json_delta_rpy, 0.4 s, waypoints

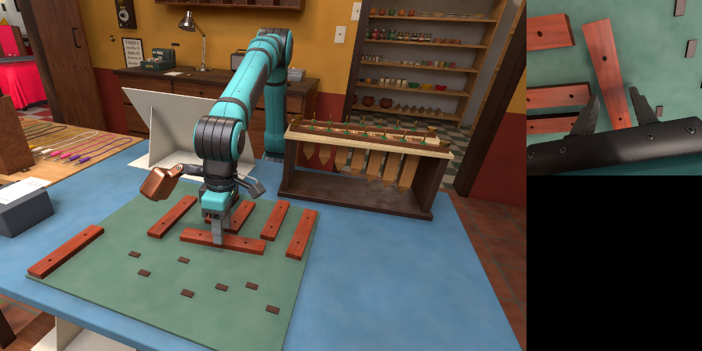R 832 -146 826, 0 0 -100, 99 -16 0, 47. Base. Camera 1351 -55 1248, -88 -1 -47, -3 100 4

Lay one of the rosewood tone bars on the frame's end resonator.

{"arm": {"position": {"x": -1.7, "y": 1.3, "z": -22.8}, "rotation": {"roll": 0.3, "pitch": -0.3, "yaw": -0.5}}}
